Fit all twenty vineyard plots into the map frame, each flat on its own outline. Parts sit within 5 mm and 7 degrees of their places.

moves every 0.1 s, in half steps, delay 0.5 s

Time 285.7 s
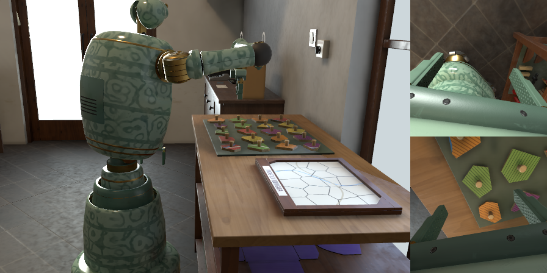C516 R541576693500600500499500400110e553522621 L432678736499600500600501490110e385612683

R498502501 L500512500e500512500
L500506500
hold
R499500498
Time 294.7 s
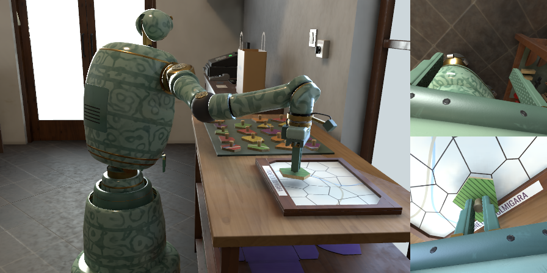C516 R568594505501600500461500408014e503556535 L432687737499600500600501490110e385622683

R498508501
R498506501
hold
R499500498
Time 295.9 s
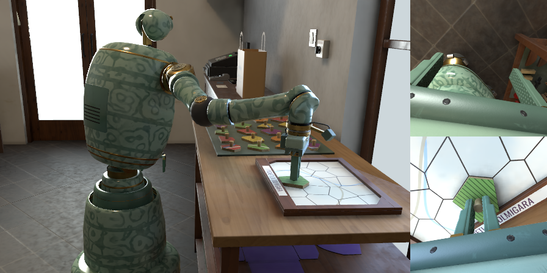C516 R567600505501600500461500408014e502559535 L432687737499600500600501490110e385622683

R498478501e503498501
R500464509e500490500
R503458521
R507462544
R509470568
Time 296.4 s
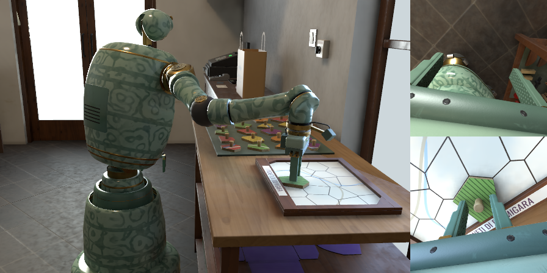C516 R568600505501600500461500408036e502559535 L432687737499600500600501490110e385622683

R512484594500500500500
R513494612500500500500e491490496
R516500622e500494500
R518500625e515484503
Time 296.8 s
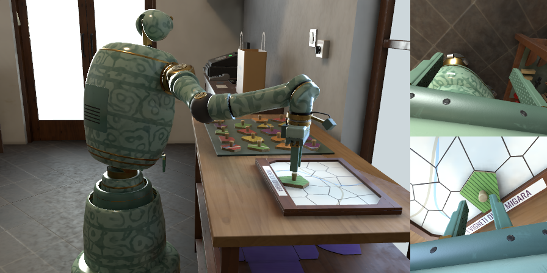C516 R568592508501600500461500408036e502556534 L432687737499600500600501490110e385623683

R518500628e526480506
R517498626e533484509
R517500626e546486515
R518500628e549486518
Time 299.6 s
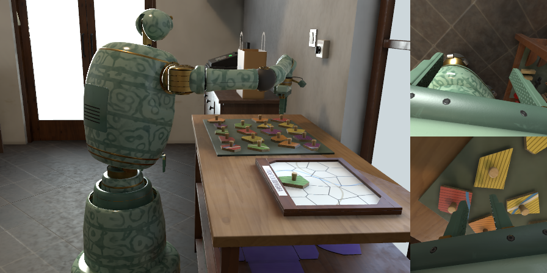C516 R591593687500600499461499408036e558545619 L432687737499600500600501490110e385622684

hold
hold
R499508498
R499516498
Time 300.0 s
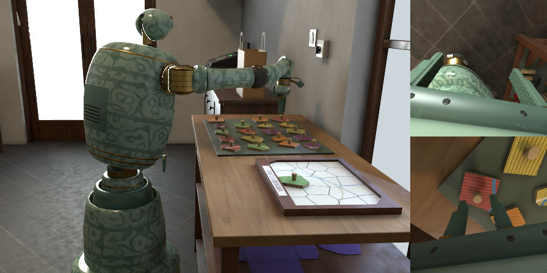C516 R593595698500600500461500408036e553546637 L432687737499600500600501490110e385622684

R501524497
R501526497
R499524498
R497514499500500500464
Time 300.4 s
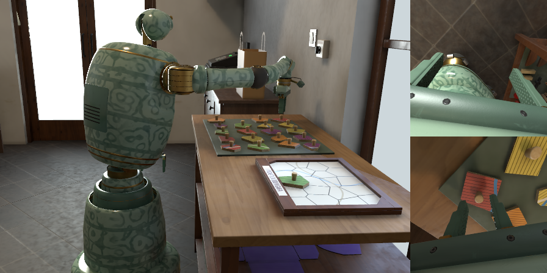C516 R593595698501600500461501408036e553546638 L432687737499600500600501490110e385622684

R500506500
hold
hold
R499498498
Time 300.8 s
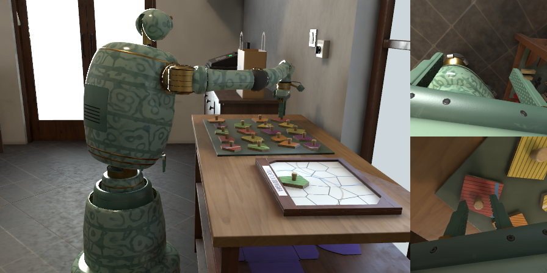C516 R593600698501600500461500408036e553548637 L432687737499600500600501490110e385622684

R499486498
R499470498
R500450491500498500500
R501440477500496500500
R503446452500492500500
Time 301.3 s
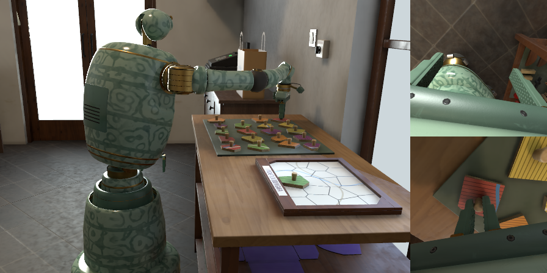C516 R593601698501600500461501408014e553549637 L432687737499600500600501490110e385622684

R504460426501488502500
R507478399501484502500
R508490380500480500500
R508498369498478501500
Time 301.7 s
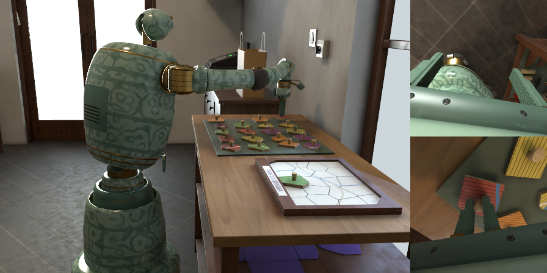C516 R593596697501600500462500408014e553546636 L432687737499600500600501490110e385622684

R507500367498478501500
R509500366498478501500
R508500364498478501500
R509500366498478501500
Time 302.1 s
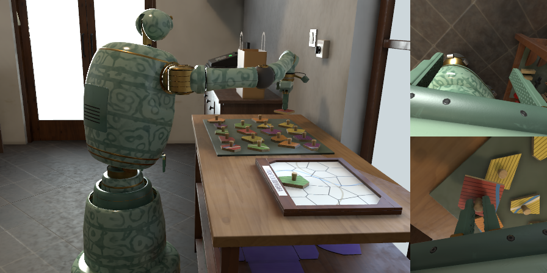C516 R594587683501600501469501405014e558544621 L432688737499600500600501490110e385622684

R509500366498478501500
R508500364498478501500
R507498367498478501500
R507498367498478501500
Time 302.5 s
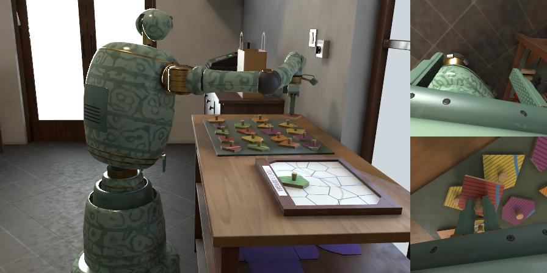C516 R596587656501600501485501401014e557545595 L432687737499600500600501490110e385622684

R508498369498478501500
R508500369498478501500
R508500369500478500500
R508498369500478500500
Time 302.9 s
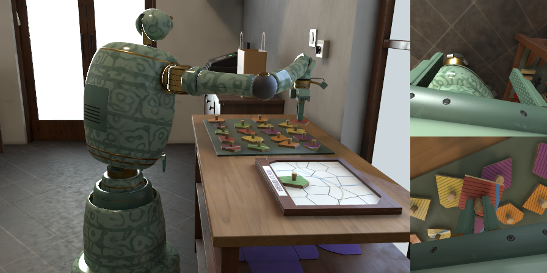C516 R598587629501600501501501400014e550546574 L432687737499600500600501490110e385622684

R508498369499478498500
R508498369497478499500
R508498369497478499500e478506478
R507500372500478500500
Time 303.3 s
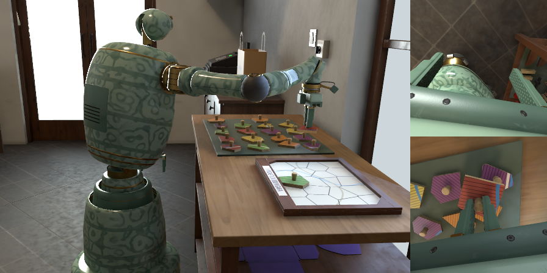C516 R600587601500600500517500401014e541544560 L432687737499600500600501490110e385622684

R508500376500478500500
R508500389497480499500
R508498408497484499500
R506498437499488498500
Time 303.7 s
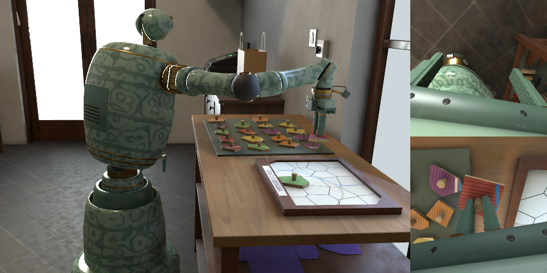C516 R602587573501600500532500405014e533543551 L432687737499600500600501490110e385622684

R503498461
R502498483497496499500
hold
hold
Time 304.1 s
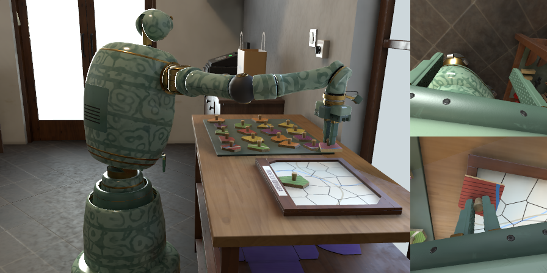C516 R604587547500600500547500411014e532544550 L432687737499600500600501490110e385623683

hold
hold
B496495500
B491488500
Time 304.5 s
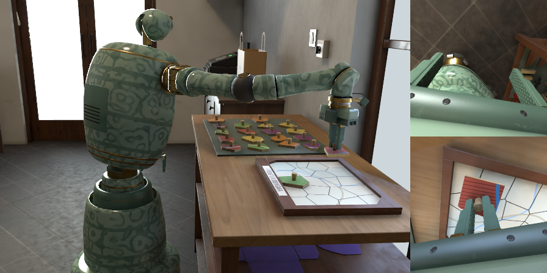C516 R605587537501600500552499414014e534544552 L432687737499600500600501490110e385622683

B484479500
R500502496 B480473500
B477470501
B477470501
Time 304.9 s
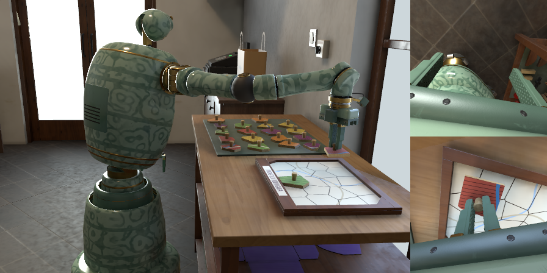C516 R605587537501600499552499415014e534544552 L432687737499600500600501490110e385623683

B479472500
B483478500
B489486500
B495494500
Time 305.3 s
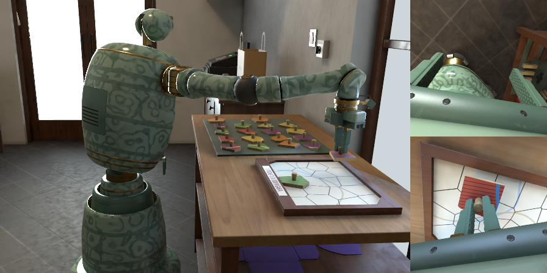C516 R606587526501600499552499415014e535544542 L433687725499600500600501490110e386623674

hold
hold
hold
hold
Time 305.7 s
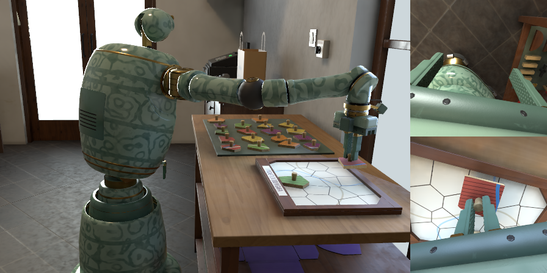C516 R608588512501600500552499415014e537544528 L435687712499600500600501490110e388622660

hold
R498500501
R498510501
R498522501
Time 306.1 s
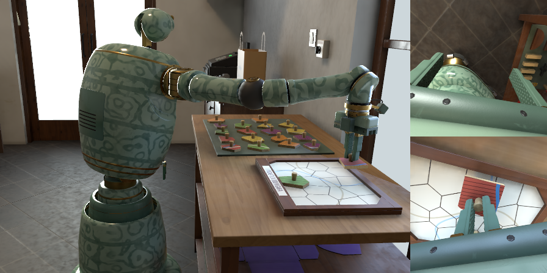C516 R608587512501600499552499415014e537544526 L435687711499600500600501490110e388623658

R499530503
R498532504503500501500
R498530501
R499526498
R500520500
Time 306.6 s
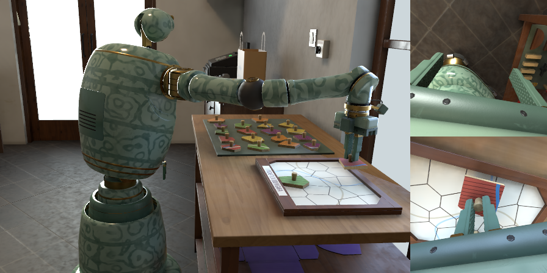C516 R608588512501600499552499415014e537544526 L435687711499600500600501490110e388622658

R498514501
R500510500
R500510500
R500508500
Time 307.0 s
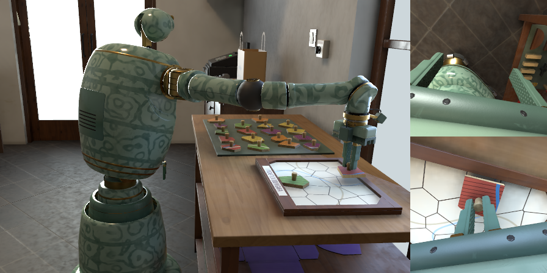C516 R608595512500600500552500415014e536544525 L435687711499600500600501490110e388623658

R500504500
hold
hold
R500500500500500500522
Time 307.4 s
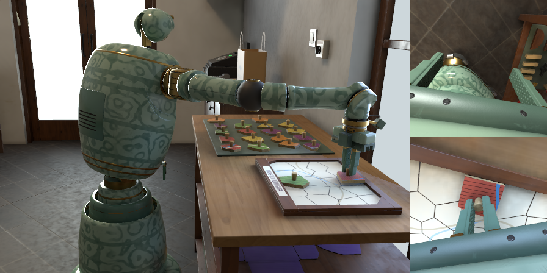C516 R608599512500600500552500415014e536544525 L435687711499600500600501490110e388623658

hold
hold
hold
R500494500
R499484498
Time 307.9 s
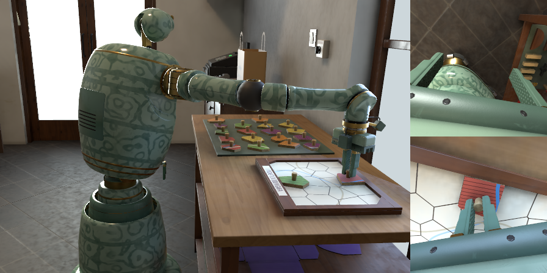C516 R608600512501600500552500415014e536545525 L435687711499600500600501490110e388622658

R498472504
R495460515
R491458533500502500500
R483464556
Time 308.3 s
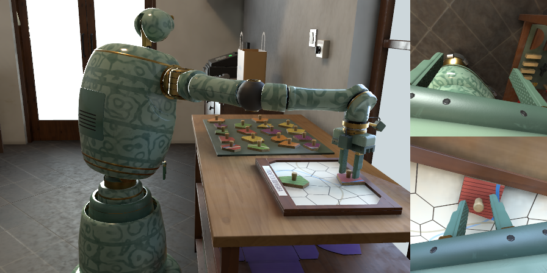C516 R608600512500600500552500415036e536545525 L435687711499600500600501490110e388623658

R475478581
R468490601500502500500
R465498617e483500487
R464500622501502502500e496500498
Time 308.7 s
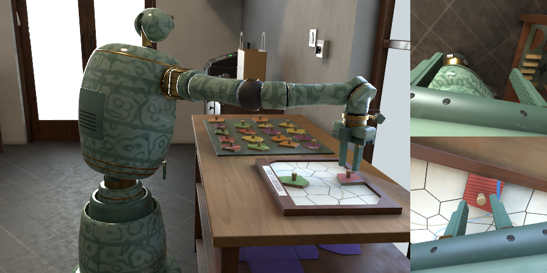C516 R608594514501600500552500415036e536544525 L435687711499600500600501490110e388623658

R464500626501502502500e505500504
R462502627501502502500e516504512
R462502627503502501500
R462508623503504501500
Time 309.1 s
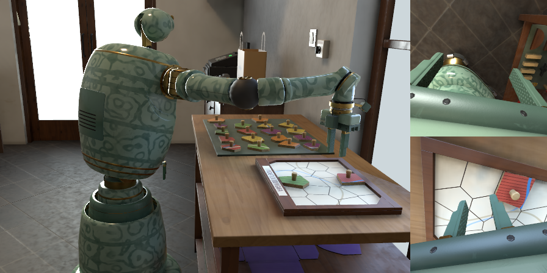C516 R602590532501600499551499414036e531542521 L435687711499600500600501490110e388623658

R463512625
R464514626
R465516617501502502500
R469514598
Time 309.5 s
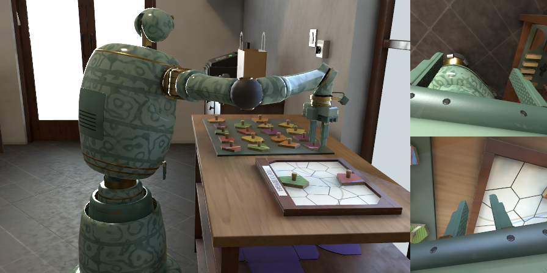C516 R595590558501600499549499413036e531543521 L435687711499600500600501490110e388622658

R476512576
R485508550503500501500
R492504526
R496502509
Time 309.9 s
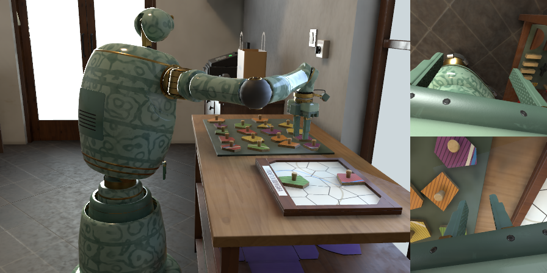C516 R587592584501600500548499412036e538543527 L435687711499600500600501490110e388622658

hold
hold
hold
R500508500
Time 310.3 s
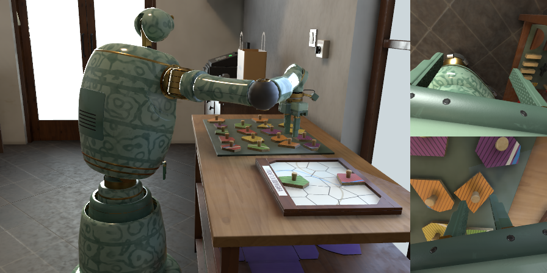C516 R582595598500600500547500412036e545546535 L435687711499600500600501490110e388622658

R500516500
R500524500
R499526498
R499522498
R500514500500500500464
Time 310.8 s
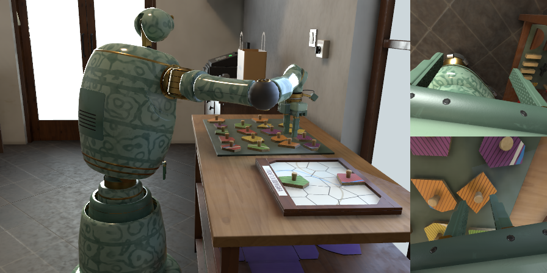C516 R582595599500600501547501412036e546546536 L435687711499600500600501490110e388622658

R500506500
hold
hold
R498498501
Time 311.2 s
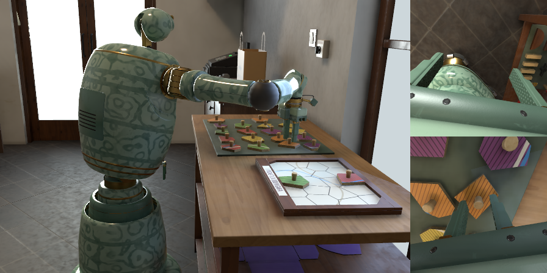C516 R582600599500600501547500412036e546546535 L435687711499600500600501490110e388622658

R498488501
R499472498
R499454489500496500500
R497444479500488500500
R494450457500476500500
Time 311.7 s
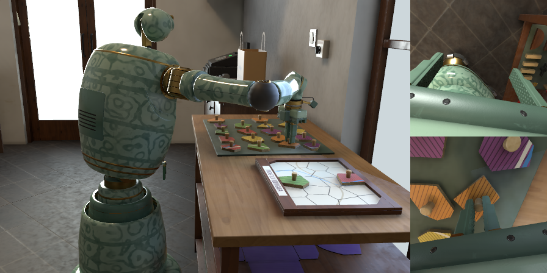C516 R582602599500600501547500412014e546546535 L435687711499600500600501490110e388622658

R490462434500464500500
R486478407500452500500
R485492389498442501500e432492437
R482498379499438503500e423500438
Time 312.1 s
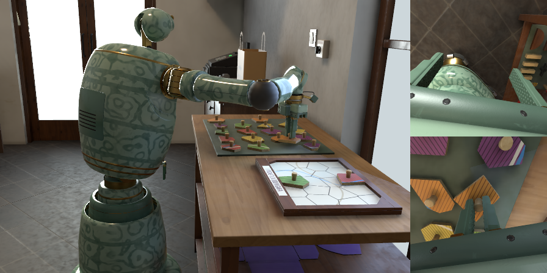C516 R582595597500600501549500413014e545546535 L435687711499600500600501490110e388622658

R484500378499436503500e423506445
R484500378498436501500e425508453
R484500378497434499500e430516462
R483498376499434498500e431524468
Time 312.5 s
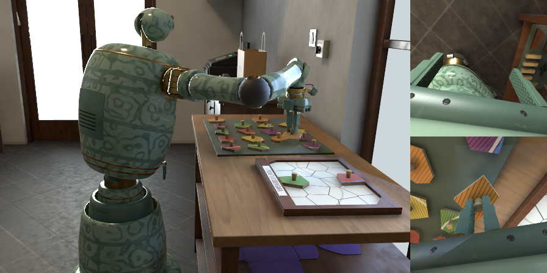C516 R580588582501600501572500430014e537542526 L435687711499600500600501490110e388622658

R483498376500434500500e437528474
R484500378498434501500e445534481
R484500378498434501500e456538488
R484500378500434500500e464536493
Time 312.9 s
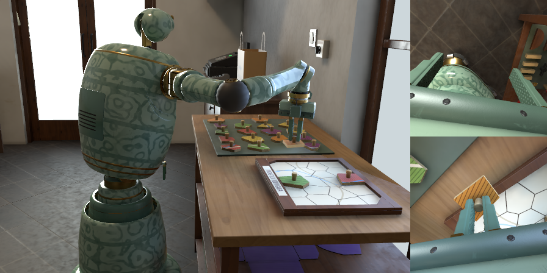C516 R577588556500600501595501470014e521543514 L435687711499600500600501490110e388622658

R485498377499434498500e469522495
R484498375497434499500e479510496
R483498376497434499500e486500496
R484500378499434498500e499500498
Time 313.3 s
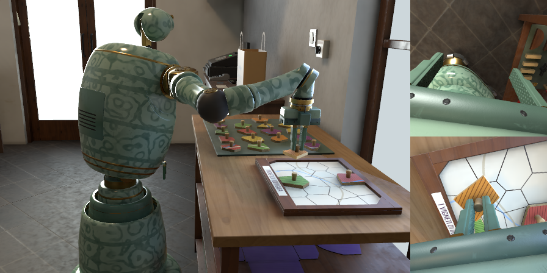C516 R574588531500600501598500517014e508549509 L435687711499600500600501490110e388622658

R486500382499436498500e508502502
R489502396497444499500e519504505
R492504413497454499500e526508508
R495508438497468499500e523508508
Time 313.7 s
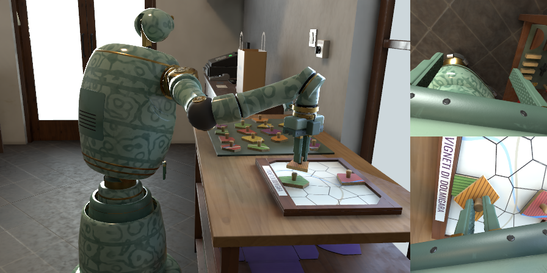C516 R570588505500600501580500561014e501555507 L435687711499600500600501490110e388623658

R498508464497480499500e515506505
R500508484497490499500e503498501
R501506495e497496499
R499504498
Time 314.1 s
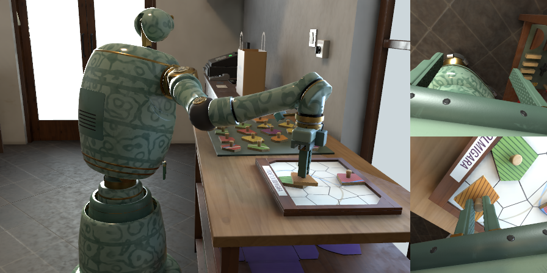C516 R567589482500600501547499588014e502555508 L435687711499600500600501490110e388622658

R500502500
hold
R500500500
hold
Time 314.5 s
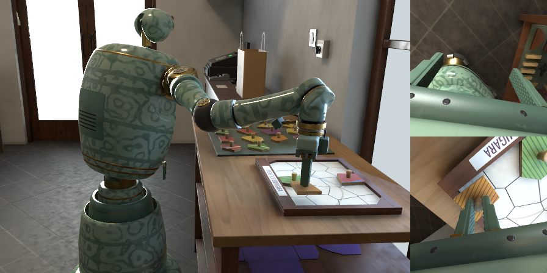C516 R567592475500600500535500594014e505556509 L435687711499600500600501490110e388623658

hold
R501508502
R499518503
R499522503
R500520500
R500516500
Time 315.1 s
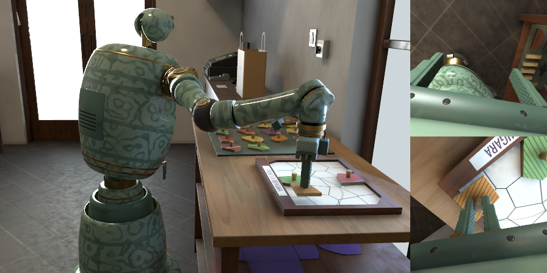C516 R567592475500600500535500594014e505556509 L435687711499600500600501490110e388623658

R500512500
R499510498
R499510498
R499508498
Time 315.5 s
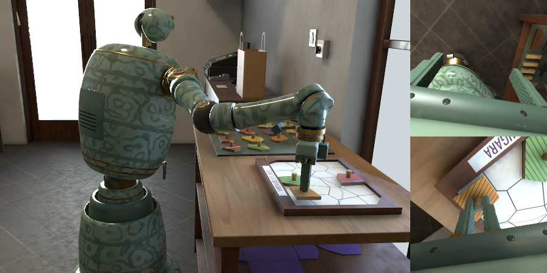C516 R567595475500600500535500594014e504558509 L435687711499600500600501490110e388623658

R499506498
hold
hold
hold
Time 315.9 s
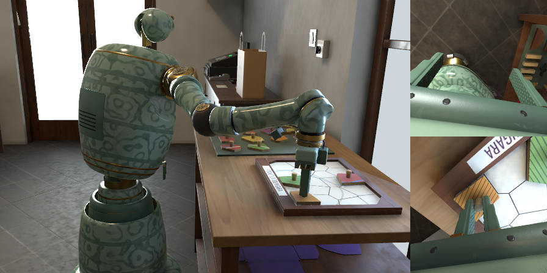C516 R567598475500600500535500594014e504560509 L435687711499600500600501490110e388623658

hold
R498500501500500500522
hold
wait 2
R500494500
